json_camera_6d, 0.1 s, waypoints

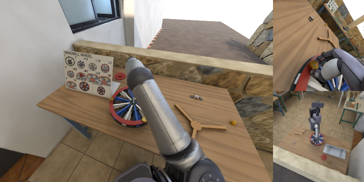R 60 -21 654, -1 70 72, 84 39 -37, 13, tips 11 25 104, 19 55 105, 4 48 104, -8 37 47. Base. Head -26 46. Camera 541, 0 -70 -72
{"arm": {"position": [0.060, -0.021, 0.654], "rotation": [0.542, -0.598, 0.590, 0.840, 0.393, -0.373], "gripper": 0.013, "thumb": [0.011, 0.025, 0.104], "index": [0.019, 0.055, 0.105], "middle": [0.004, 0.048, 0.104], "ring": [-0.008, 0.037, 0.047]}, "base": [0.000, 0.000, 0.000], "head": [-0.448, 0.798]}

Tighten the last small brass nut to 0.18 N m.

{"arm": {"position": [0.064, -0.024, 0.657], "rotation": [0.568, -0.591, 0.573, 0.823, 0.413, -0.389], "gripper": 0.000, "thumb": [0.025, 0.056, 0.088], "index": [0.017, 0.034, 0.096], "middle": [0.004, 0.041, 0.101], "ring": [-0.008, 0.037, 0.047]}, "base": [0.000, 0.000, 0.000], "head": [-0.447, 0.798]}
